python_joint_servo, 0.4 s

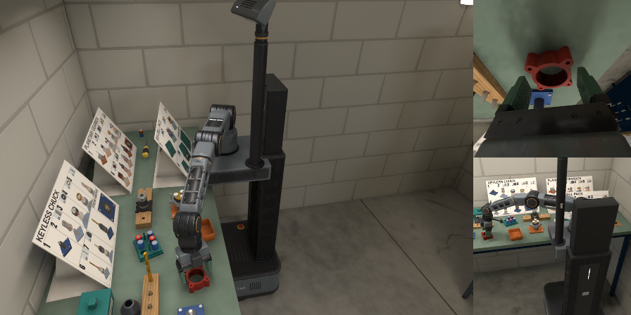R joints -71 77 36 8 57 -39, 251 640 48, -6 19 -98, -96 -28 0, 80. Torso joints 583. Base. Camera 253 1312 915, -16 -83 -54, -98 19 1
arm.servo_j([-1.248, 1.349, 0.628, 0.141, 1.001, -0.677])
arm.gripper.move(0.080)
torso.move(0.583)
base.move(0.000, 0.000, 0.000)

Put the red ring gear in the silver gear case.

arm.servo_j([-1.247, 1.362, 0.641, 0.146, 0.968, -0.686])
arm.gripper.move(0.040)
